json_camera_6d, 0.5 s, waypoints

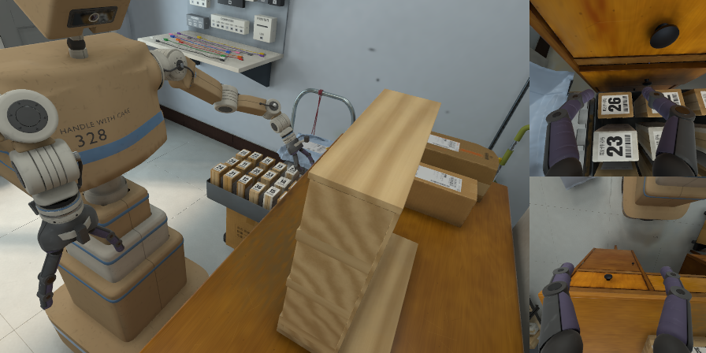R -333 176 582, -9 81 58, 50 -47 73, 126, tips 0 -74 146, 0 74 147. L 191 -31 1365, 53 83 15, -51 46 -73, 72, tips 0 45 146, 0 -44 147. Base. Camera 915, 8 -81 -58
{"right": {"position": [-0.333, 0.176, 0.582], "rotation": [-0.864, -0.351, 0.362, 0.497, -0.468, 0.731], "gripper": 0.126, "thumb": [0.000, -0.074, 0.146], "index": [0.000, 0.074, 0.147]}, "left": {"position": [0.191, -0.031, 1.365], "rotation": [0.675, -0.311, -0.669, -0.508, 0.461, -0.727], "gripper": 0.072, "thumb": [0.000, 0.045, 0.146], "index": [0.000, -0.044, 0.147]}, "base": [0.000, 0.000, 0.000]}

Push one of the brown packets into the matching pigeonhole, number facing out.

{"right": {"position": [-0.333, 0.176, 0.583], "rotation": [-0.864, -0.350, 0.362, 0.497, -0.469, 0.730], "gripper": 0.126, "thumb": [0.000, -0.074, 0.146], "index": [0.000, 0.074, 0.147]}, "left": {"position": [0.183, -0.001, 1.399], "rotation": [0.672, -0.315, -0.670, -0.502, 0.471, -0.725], "gripper": 0.072, "thumb": [0.000, 0.045, 0.145], "index": [0.000, -0.044, 0.147]}, "base": [0.000, 0.000, 0.000]}
